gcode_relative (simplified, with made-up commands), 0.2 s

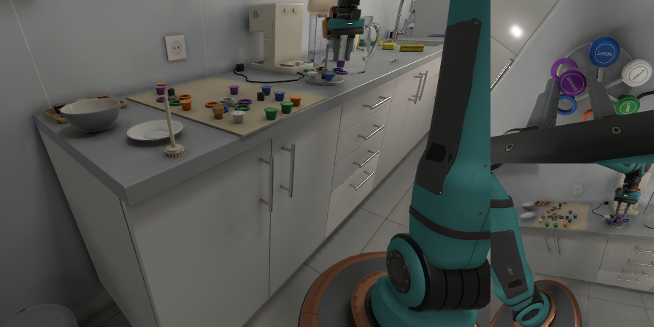R 476 -505 940, 0 1 -100, 63 77 1, 33. Camera 109 511 1085, 55 -69 -47, -79 -61 -3

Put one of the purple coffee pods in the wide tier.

G91 G1 X-1.6 Y-2.4 Z-2.0 A-0.2 B0.2 C-0.1 S31.4
